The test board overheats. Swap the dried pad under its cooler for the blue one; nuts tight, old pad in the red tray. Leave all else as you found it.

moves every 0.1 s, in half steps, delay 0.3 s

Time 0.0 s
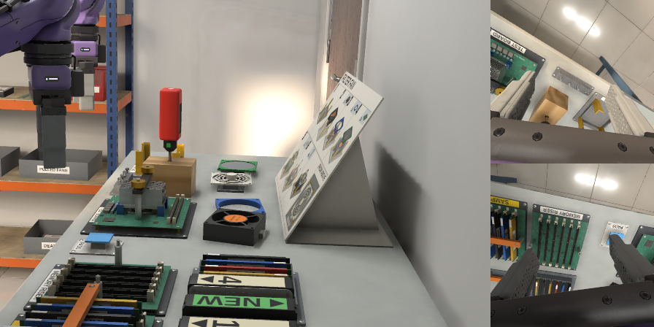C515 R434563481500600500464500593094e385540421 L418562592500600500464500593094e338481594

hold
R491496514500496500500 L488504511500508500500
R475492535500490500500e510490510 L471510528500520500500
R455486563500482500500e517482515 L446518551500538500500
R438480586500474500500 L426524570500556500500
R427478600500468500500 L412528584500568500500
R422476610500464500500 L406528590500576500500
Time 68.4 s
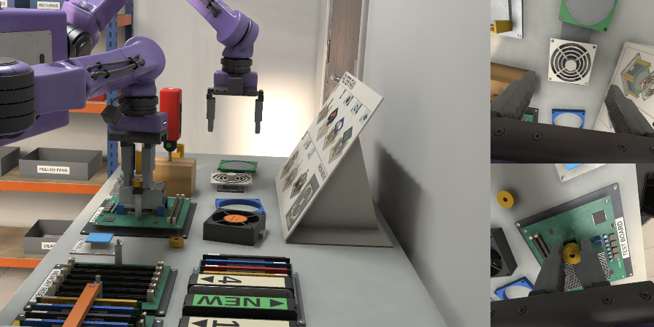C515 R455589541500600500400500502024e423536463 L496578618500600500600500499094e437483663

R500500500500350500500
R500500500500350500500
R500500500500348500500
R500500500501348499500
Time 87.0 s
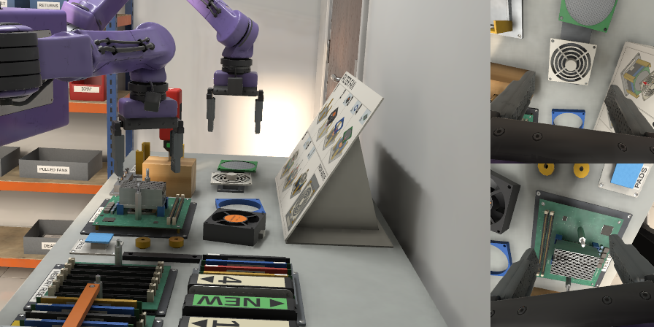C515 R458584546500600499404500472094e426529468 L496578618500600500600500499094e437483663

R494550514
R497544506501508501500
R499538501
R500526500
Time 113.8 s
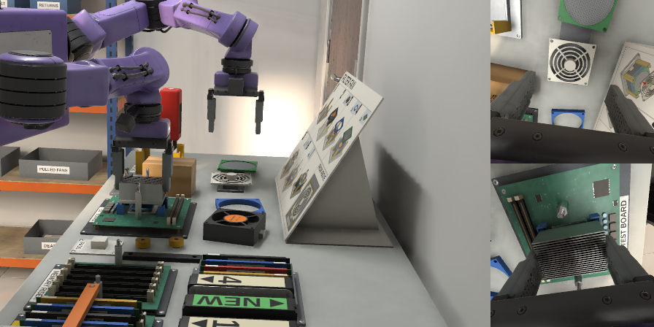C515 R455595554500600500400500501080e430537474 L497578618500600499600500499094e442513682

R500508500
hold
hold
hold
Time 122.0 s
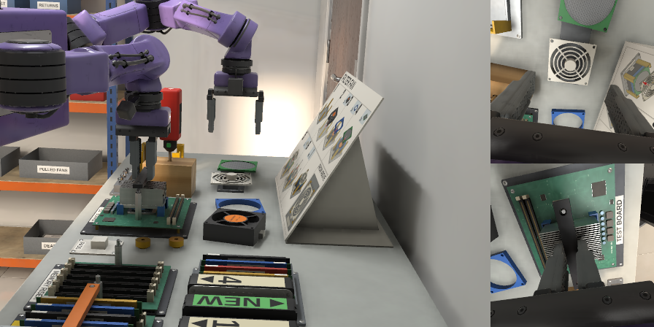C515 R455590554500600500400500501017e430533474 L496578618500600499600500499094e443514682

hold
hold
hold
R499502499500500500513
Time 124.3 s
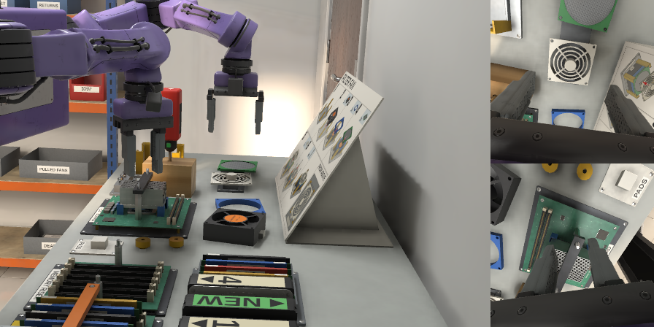C515 R458583536500600500424500435042e419525459 L496578618500600499600500499094e443514682

R510582438499380499500
R507594461499382499500
R502588482497398500500
R502570493500420500500
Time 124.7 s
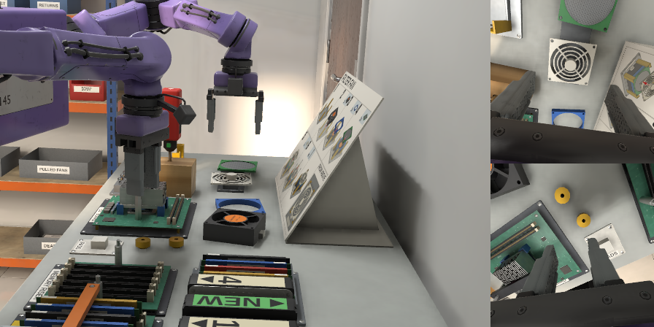C515 R461589519500600501480501402042e410525452 L496578618500600499600500499094e443514682

R499542499500450500500
R500520500500474500500
hold
R500502500
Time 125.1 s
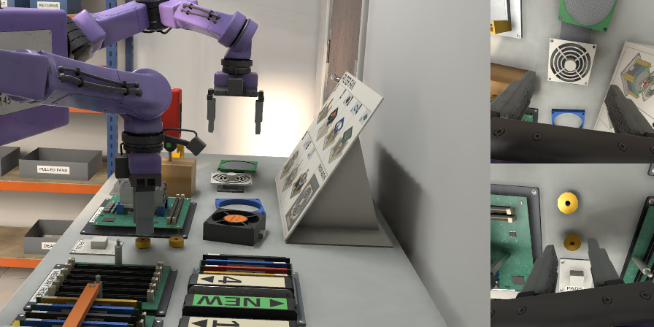C515 R461602516500600500533500406042e411528452 L496578618500600499600500499094e443514682

hold
hold
R499512501
R499522501500502500500
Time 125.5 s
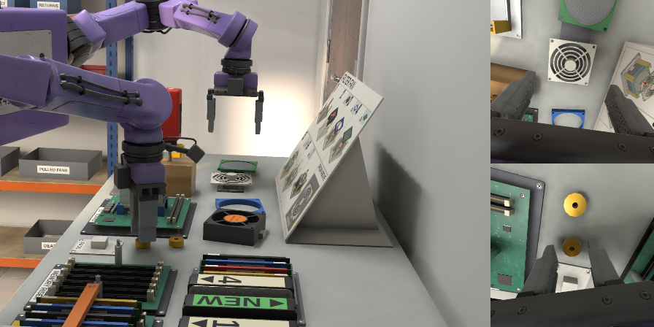C515 R461604516500600500540500409042e411528452 L496578618500600499600500499094e443514682

R497526500
R500522500
R500514500
hold
hold
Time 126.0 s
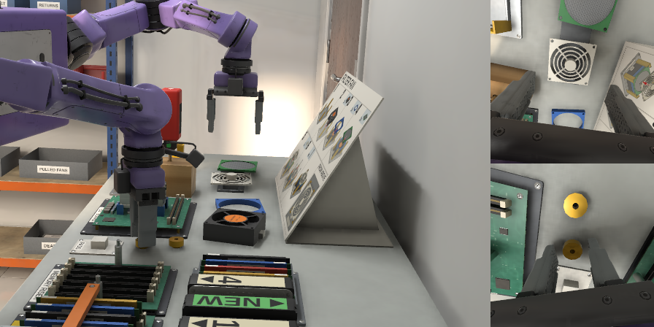C515 R461607516500600500540500408042e412529452 L496578618500600499600500499094e443514682

hold
R500500500500500500473
hold
hold
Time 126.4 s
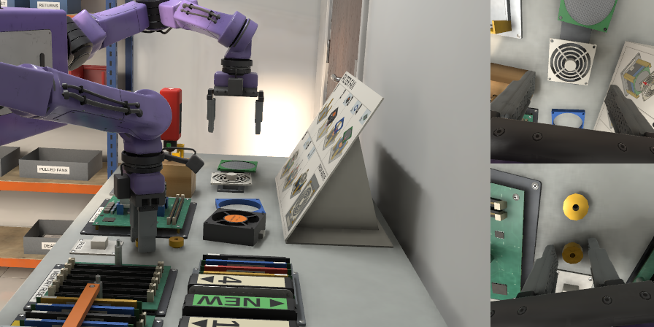C515 R461608516500600500540500408042e412530452 L496578618500600499600500499094e443514682

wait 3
R500490500
R500480500500496500500e494498494
R500466500500478500500 Le500500500
R500456500500456500500
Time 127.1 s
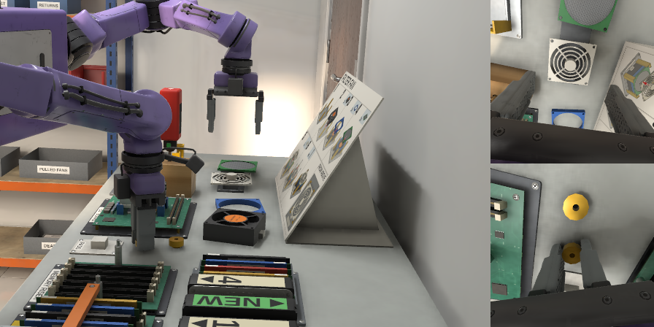C515 R461608516500600500540500408025e412530452 L496578618500600499600500499094e443514682

R497446500500422500500
R499434501500394500500
R497428506500374500500
R496426510500366500500
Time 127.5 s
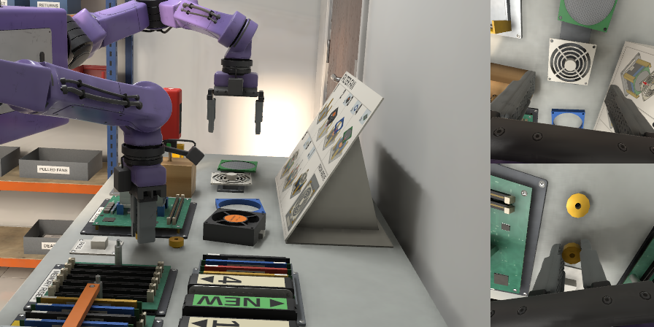C515 R461603516500600500552500415025e411527452 L496578618500600499600500499094e443514682

R495430521500364500500
R492436532500364500500
R489448546500364500500
R486462558499364501500
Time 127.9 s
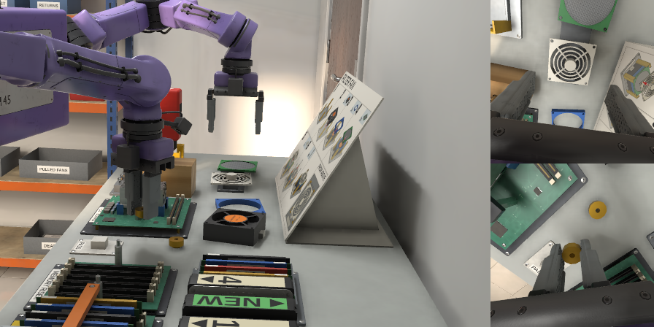C515 R461592517501600500594500466025e410519452 L496578618500600499600500499094e443514682

R484476565499362501500
R483488566500362500500
R484496562500362500500
R486500558500364500500
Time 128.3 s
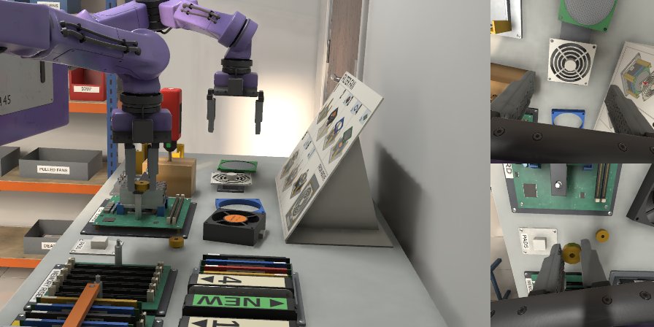C515 R459584524500600500592500539025e413512457 L496578618500600499600500499094e443514682

R487506553500364500500
R489510549500368500500e525496532
R491516537500384500500e521504525
R494516525500408500500
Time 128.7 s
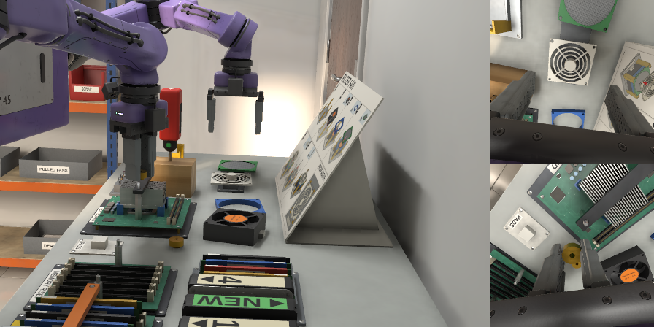C515 R457583534500600500539500592025e418509464 L496578618500600499600500499094e443514682

R495512513501442501500
hold
R499502501
hold
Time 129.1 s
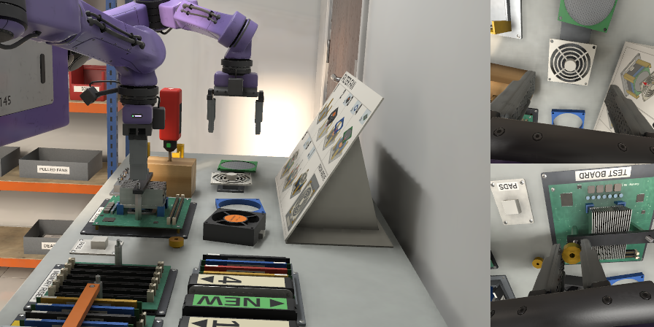C515 R455585540500600500479500598025e420509467 L496578618500600499600500499094e443514682

hold
R500500500
R500502500499500499500
hold
R501506499
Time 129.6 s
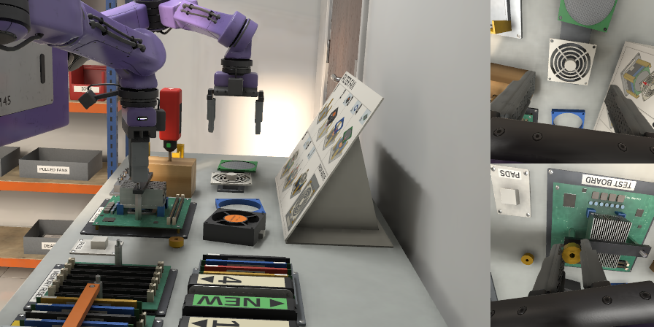C515 R455586541500600500471500596025e421510467 L496578618500600499600500499094e443514682

R501508499
R500510500
R500510500
R500512500
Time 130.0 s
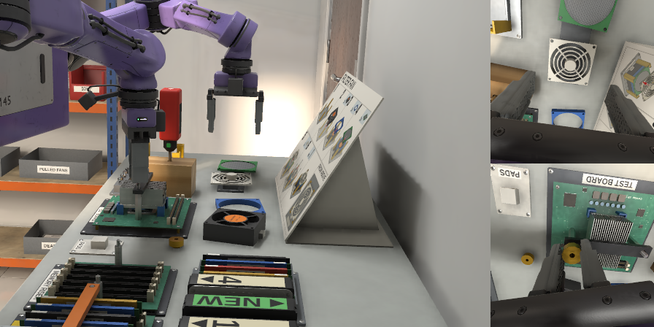C515 R455587541500600500471500596025e421510467 L496578618500600499600500499094e443514682

R500512500
hold
hold
hold
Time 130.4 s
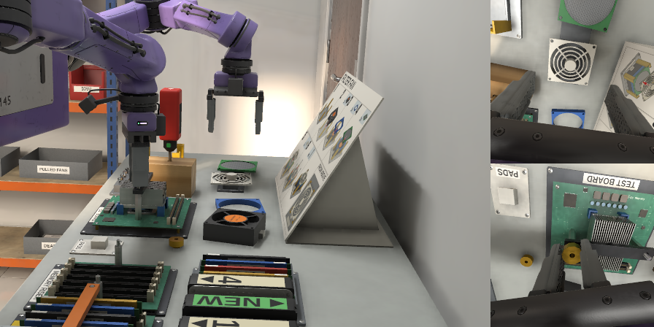C515 R455588541500600500471500596025e421511467 L496578618500600499600500499094e443514682

R500504500500546500500
R500504500500592500500
R500504500500630500500
R500504500500646500500
R500504500501650499500
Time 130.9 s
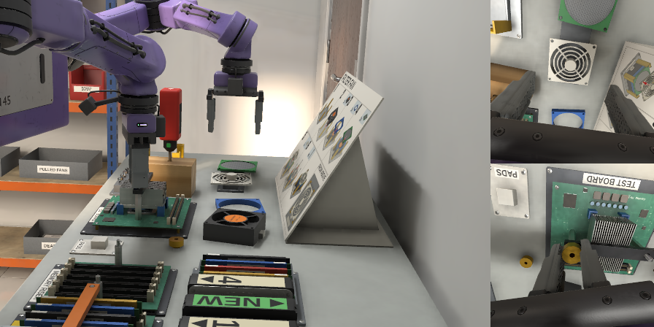C515 R455589541500600500481500598024e421511467 L496578618500600499600500499094e443514682

R500504500501652499500
R500504500501652499500
R500504500500652500500e504528493
R500504500500654500500
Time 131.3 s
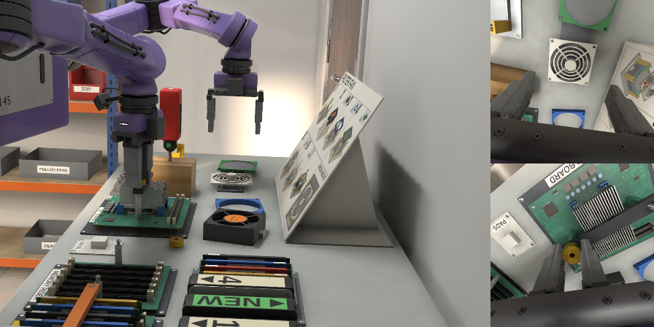C515 R455589540500600500555500583024e422513466 L496578618500600499600500499094e443514682

R501504501501654499500
R501504501501654499500
R501504501501652499500
R501504501501652499500
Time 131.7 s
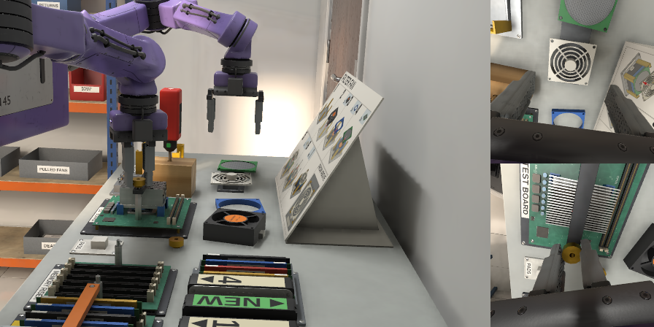C515 R455589540500600499599500515024e422517465 L496578618500600499600500499094e443514682

R501504501501652499500
R501504501501652499500
R501504501501654499500
R501504501501654499500e503536497
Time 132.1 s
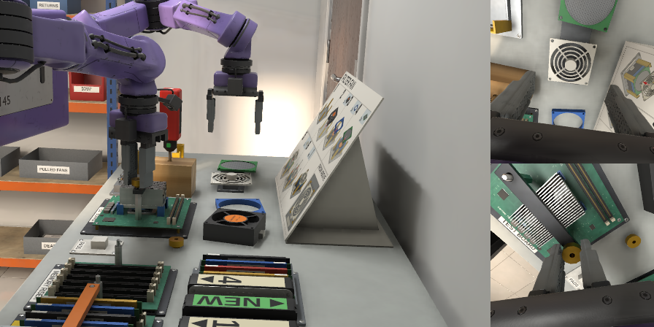C515 R455589540500600500577500437024e422521465 L496578618500600499600500499094e443514682

R503504500500654500500
R503504500500652500500
R503504500500652500500
R503504500501652499500
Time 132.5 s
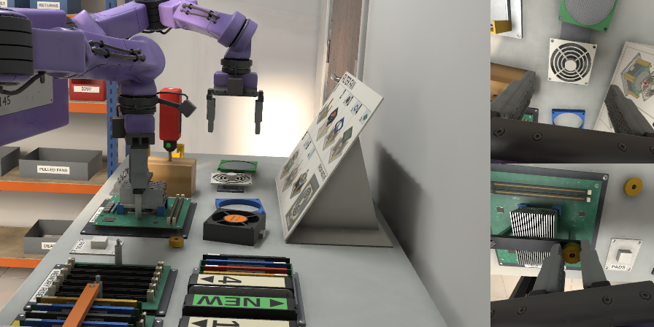C515 R455589541500600500505500400024e423525464 L496578618500600499600500499094e443514682

R503504500501654499500
R503504500501654499500e501542499
R503504500501652499500
R503504500501652499500
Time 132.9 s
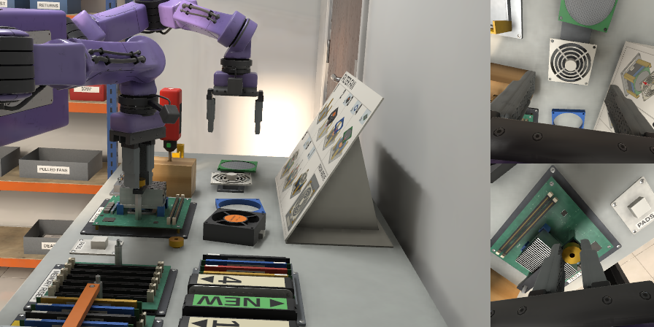C515 R455589541500600500429500429024e423530463 L496578618500600499600500499094e443514682

R503504500501644499500
R501504499501608499500
hold
hold
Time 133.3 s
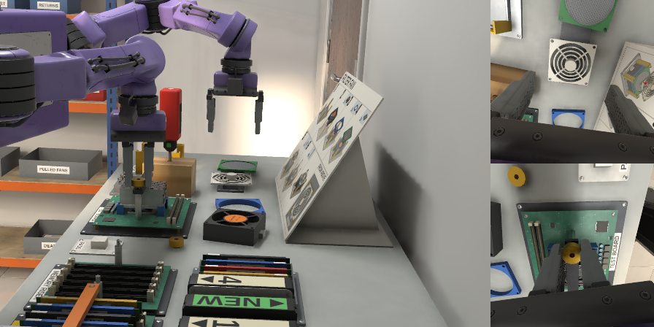C515 R455589541500600500400500505024e423537463 L496578618500600499600500499094e442515682

R501504499500508500500
hold
hold
R500500500500500500500
